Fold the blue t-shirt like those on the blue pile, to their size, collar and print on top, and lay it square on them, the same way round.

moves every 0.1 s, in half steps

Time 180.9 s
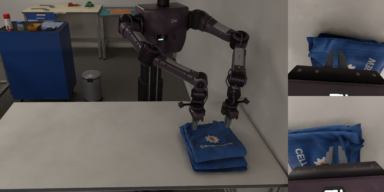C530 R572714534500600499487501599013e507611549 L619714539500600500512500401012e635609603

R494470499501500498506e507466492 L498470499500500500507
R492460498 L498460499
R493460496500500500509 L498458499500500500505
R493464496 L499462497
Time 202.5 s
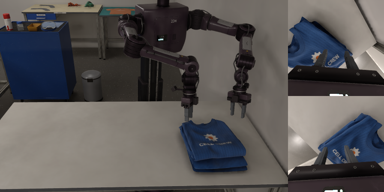C530 R561692525503597476547519586049e489599542 L628692533503597476567480428049e648603618

R497500501
hold
R496498498498502499500 L496496498499496502500
R499496493497508496500 L498494495498492504500
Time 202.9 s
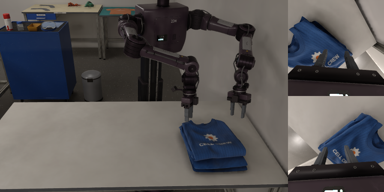C530 R561692524504597476548520586049e489599542 L628692533502597476568480429049e648603618

R499494488498512492500 L499494488496488507500
R500492484497514489500 L500492484493486508500
R501492482497518489500 L499490481493484508500
R502490480496520486500 L500490479494480511500
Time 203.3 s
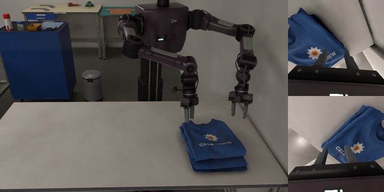C530 R562691521507596473558518579049e487600541 L628691529500596472576482437049e648604618

R502490476495522484500 L499490477492478514500
R501488473495524484500 L501488473491476513500
R502488471495526484500 L502486471490474515500
R505488471493526483500 L500488470490474515500
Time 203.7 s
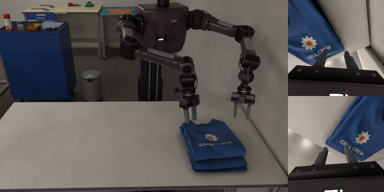C530 R563689514513594468574512566049e483601541 L629689523495594465588488454049e647605618

R503488470494528481500 L502488471490472515500
R503486470494528481500 L501484469489472517500
R501486469494528481500e493504501 L503486470489472517500
R501486469493528483500e496502500 L501486469490472515500
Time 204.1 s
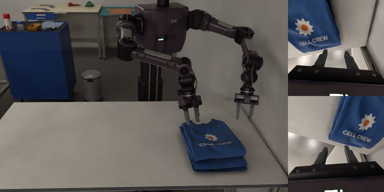C530 R564686507518590460588503548049e479602541 L630686515492590457597497475049e647608618

R503486470493526483500e496504500 L501486469490472515500
R502488471493526483500 L502486471490474515500
R501488473495524484500 L501486473491476513500
R500488475495522484500 L502488476492478511500
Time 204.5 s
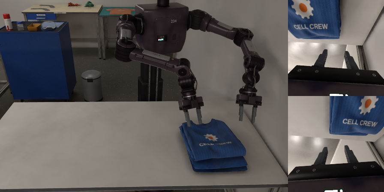C530 R565684500521586453595493530049e478604541 L631684508492585449600507495049e646610618

R499488477494520485500 L501490478492480511500
R499490481495518488500 L500490479492482511500
R500492484497516489500 L501490482493484510500
R500492487498514492500 L502492488494486506500
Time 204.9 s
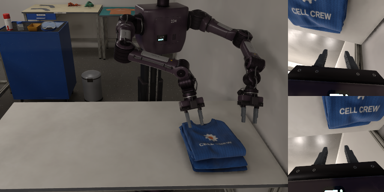C530 R565682495522582447598485516049e477605541 L631682503492582443598515508049e645612617

R500494491498510495500 L499492493497490505500
hold
L497498501
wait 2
R497500501 L496500503
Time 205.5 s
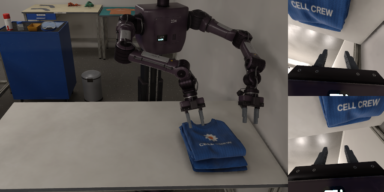C530 R566681494521581445598483512049e477606541 L632681502493581442598518512049e645613617

R497510501e503510499 L498510504e498508492
R496526503e503526499 L498526504e498524492
R496540503e503540499 L499538502e495540493
R497548501e504546502 L497548501e493546492
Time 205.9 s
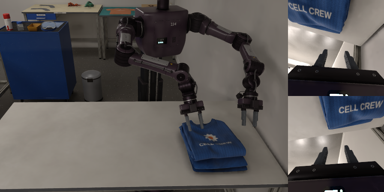C530 R565687494521581445598483512049e477611541 L632687502493581441598518512049e645617617

R497548501e504546502 L497548501e493544492
R499540502e504542500 L496540503e495540493
R498536504e504540500 L498534504e497540494
R498538504e503542499 L498536504e495542493
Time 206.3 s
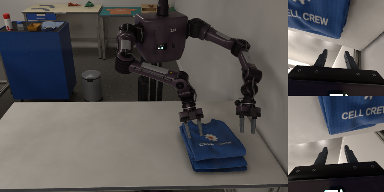C530 R566697494521581445598483512049e478620542 L632697502493581442598518512049e645627617

R496538503e503540499 L497538501e495542493
R497538501e503540499 L497538501e495542493
R497540501e503542499 L497538501e495542493
R497538501e503542499 L498540504e495542493
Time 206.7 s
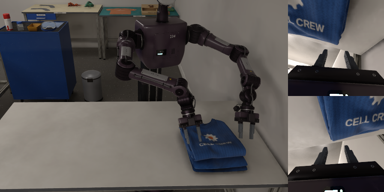C530 R565707494521581445598483512049e478629542 L632706502493581441598518512049e645636617

R498534504e503540499 L498536504e497540494
R498526504e503536499 L499524502e498536495
R497512501 L497510501
hold
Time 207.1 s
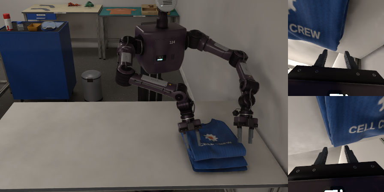C530 R565713494521581445598483512049e477636541 L632713502493581441598518512049e645643617

hold
hold
hold
R499502497 L498502499
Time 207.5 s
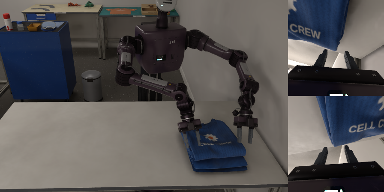C530 R565712494521581445598483512049e477636541 L632712502493581441598518512049e645643617

R501502494 L498502495
R500504491 L499502490
R499506488 L499504488
R500508487498500499500 L499506488499500497500
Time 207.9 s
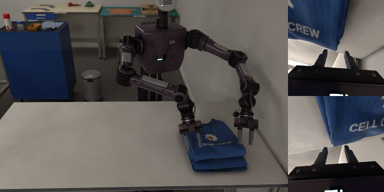C530 R566714491521581445598483512049e479637541 L632714500493581442598518512049e644643615

R502508488 L497508489
R501510489 L497508489
R500510491 L500510491
R499512493 L498512495
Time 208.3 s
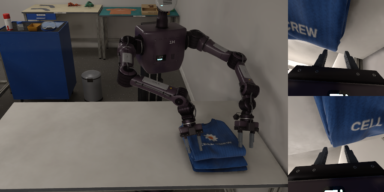C530 R567716488521580445598483512049e480638542 L632716497493581441598517512049e641644612

R499514497 L497514501
R500516500 L498514504
R499516502 L498514504
R497514505 L496514503
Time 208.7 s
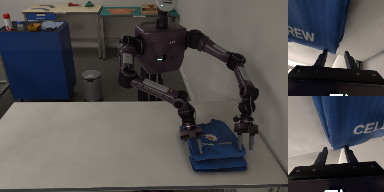C530 R567720488521580445598483512049e481640542 L632720497493581441598517512049e641646611

R497514505 L495514504
R497514505 L496514507
R498512508 L498512508
R498510508 L498508508
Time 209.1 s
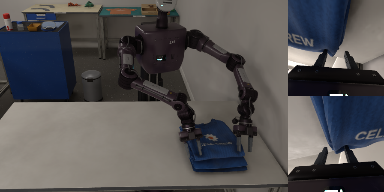C530 R567723489521580445598483512049e481641543 L632723498493581441598517512049e640647612

R499506506 L496506507
R498504504 L497504505
hold
hold
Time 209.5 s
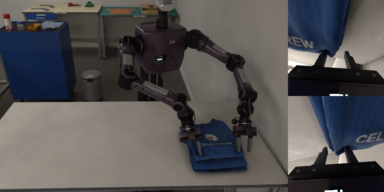C530 R567724489521580444598482512049e481642543 L632724498493581441598517512049e640648612

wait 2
R499498502500500500494 L495500502500500500494
R501498503500500500487 L495500502500500500486
R503500504 L493498501
R504500502500500500480 L491498500500500500481
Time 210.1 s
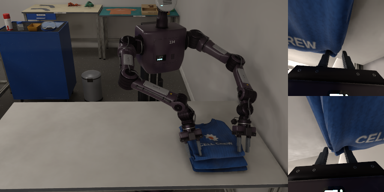C530 R568724489522580444598482512038e481642543 L630724498493581441598517512030e640648612

R504498502 L493498501
R504500502500500500490 L494500503501500498493
R504500502 L492500502
R504500502500500500492 L493500501500500500492
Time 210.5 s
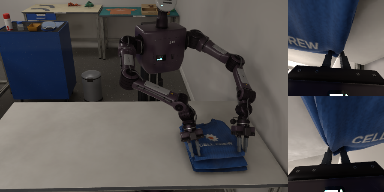C530 R569724490522580444598482512016e482642543 L629724498493581441598517512016e640648612

R504500502 L493500501
R504502505500500500494 L495500502500500500494
R505500503e518496501 L493500501
R505502503502498501495 L493502501501500498495
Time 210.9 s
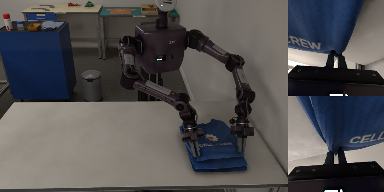C530 R570724490522580444598482512007e484642543 L628724498493580441598517512005e640648612

R505502503502498501495 L493502501501500498495
R503502504 L495502502
L496502503500500500500
hold
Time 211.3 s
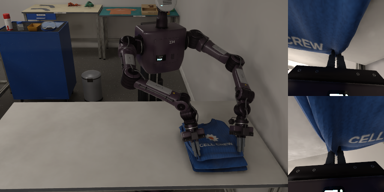C530 R571724490521580444598483512007e485641543 L627724498493580441598517512005e640648612

hold
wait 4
R501500503 L497498501
R501498503 L497496501
R499494502 L499494502
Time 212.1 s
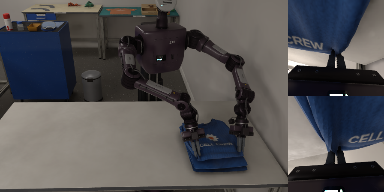C530 R571723490521580445598483512007e485641543 L627723498493581441598517512005e640648612

R499490502 L499490502
R497488501 L500486500
R496486498 L501484498
R496482495 L500482496
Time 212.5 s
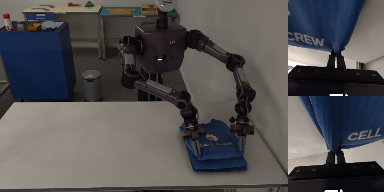C530 R571721489521581445598483513006e484640543 L628721497493581441598517512004e640647612

R497480494 L501480494
R496484491 L502482492
R497488489 L503486490
R498490487 L503492490
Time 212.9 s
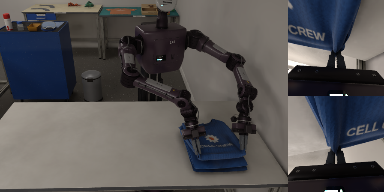C530 R570718487522581445598483513006e484639542 L629718495493581441598517512004e640646610

R498492487 L504494488
R498496487 L502494488
R496496486 L500494487
R496498486 L500496487
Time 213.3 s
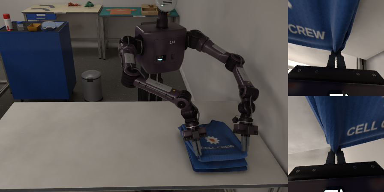C530 R570717483522581445598483513006e485639542 L629717492493581441598517512004e637645607

R499498486 L499498488
R498498487 L501498489
R499496490 L500498491
R499496493 L501498494
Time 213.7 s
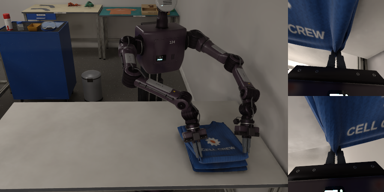C530 R570717480522581445598483513006e486639542 L630717489493581441598517512004e635645604

R498498495 L500496496
L498496499
R497498501
hold
L499498502
hold
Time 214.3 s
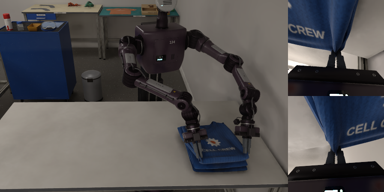C530 R571717480522581445598482513006e486639542 L630717488493581441598517512004e634645603

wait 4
L500496504
hold
L498498504
hold
hold
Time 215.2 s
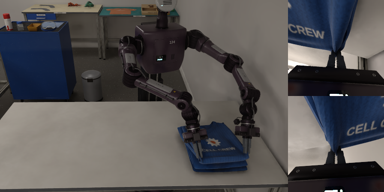C530 R571717480522581445598482513006e486639542 L630717488493581441598517512004e634645603

R497502501 L496500503
R498504499 L497502501
R498506499 L500506500
R496508498 L500510500
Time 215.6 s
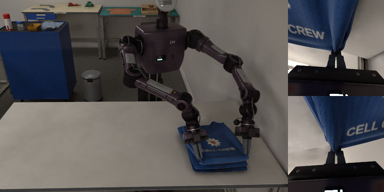C530 R571718479522581445598482513006e487639543 L630718488493581441598517512004e633645603

R496512498 L498512499
R497512496 L498510499
R496510498 L498510499
R498510499e510502503 L498510499
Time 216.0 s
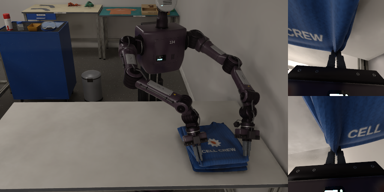C530 R571721478522581445598482513006e488641543 L630721487493581441598517512004e632646601

R498508499e514502503 L500508500
R498504499500500500508e512502502 L497504501500500500510
R497504501 Le490496490
L498500504
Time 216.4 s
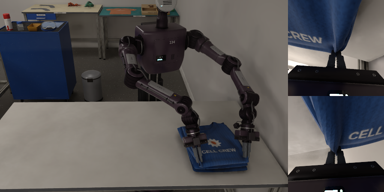C530 R571723478522581445598482513006e489641543 L630722486493581441598517512004e631646601

hold
hold
hold
hold
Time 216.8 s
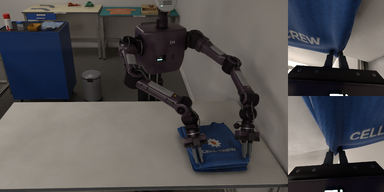C530 R571723478522581445598483513014e489641543 L630723486493581441598517512014e631646601

hold
hold
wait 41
R498498504498500499506 L498498504500500500506
hold
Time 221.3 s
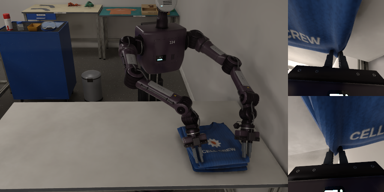C530 R571723478522580445598482513014e488641543 L630723486493581441598517512014e631646601

hold
hold
hold
hold
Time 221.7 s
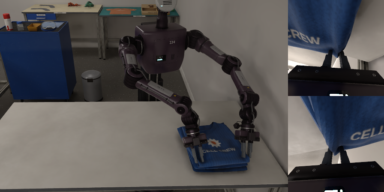C530 R571723478522580444598482513020e488641543 L630723486493581441598517512020e631646601

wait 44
R499498502500500500504 L496498503498500499504
hold
R496498503500500500506 L498498504500500500505
R495498502 L503496504
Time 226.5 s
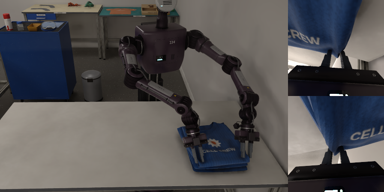C530 R571723478522580445598482513020e488641543 L630723486493580441598517512025e631646601

R491498500500500500508 L504496505500500500503
R488498501 L507498504
R486498501500500500504 L509498505500500500504
R484498500 L511498506
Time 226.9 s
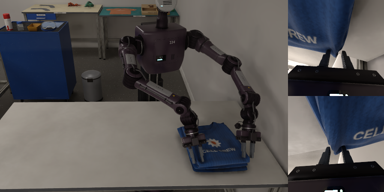C530 R569723478522580445598483513032e487641543 L632723487493580441598517512032e631646601

R482500499500500500503 L512498507500500500503
R484500500 L513498505
R484500500500500500503 L512498504500500500503
R484498500 L509498505
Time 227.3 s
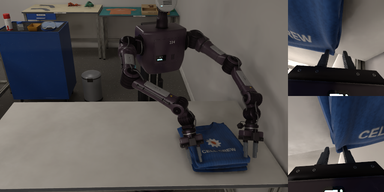C530 R566723477522580445598483513038e484641542 L636723487493581441598518512039e631646601

R484498500 L511498506
R487498500 L508498507
R491500500 L504496505
R495500502 L503496504
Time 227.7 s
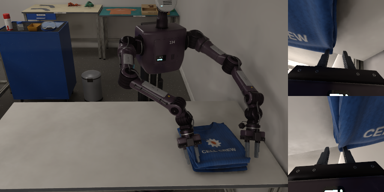C530 R563723477522580445598482513039e481640542 L638723487493581441598518512039e631646600

L500498504
hold
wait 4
L495498504
hold
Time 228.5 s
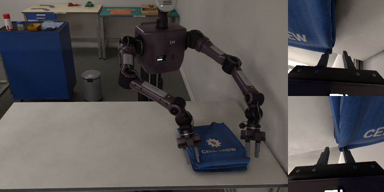C530 R563723477522580445598483513039e481640542 L638723487493581441598517512039e631646601

hold
hold
R498494504 L497494505
R498484504e509486500 L497484505e491484491
R497470501e511470501 L496468503e488468489
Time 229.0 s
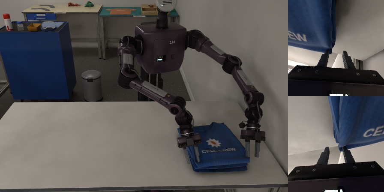C530 R563722477522580445598483513038e481639542 L638722488493581441598517512039e631644601

R497458501e509462500 L496454503e490460490
R496450503e506462501 L497452505e492462493
R498454504e506464501 L497456505e490464493
R499460502e508466502 L497460505e490464490
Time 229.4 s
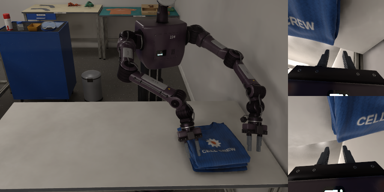C530 R563712477522580445598483513038e481630542 L638712487493580441598517512038e632636601

R499466502e510468503 L498464504e488464489
R497462501e508468502 L498462504e490464490
R496464503e508468502 L497464505e489466492
R496460503e508464502 L497460505e489464492
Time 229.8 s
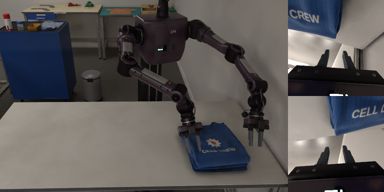C530 R563704477522580445598483513038e481622542 L638704487493581441598517512038e632628601

R498460504e509464500 L497460505e488462489
R499462502e509466500 L498460504e488462489
R499464502e508470502 L498464504e488466489
R497464501e508470502 L496466503e488468489
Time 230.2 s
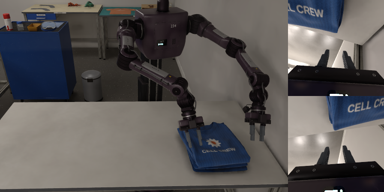C530 R563696477522580445598483513038e481614542 L638696487493581441598517512038e632619601

R496470503e508472502 L495470504e485470490
R496480503e512476504 L497478505e482474488
hold
hold
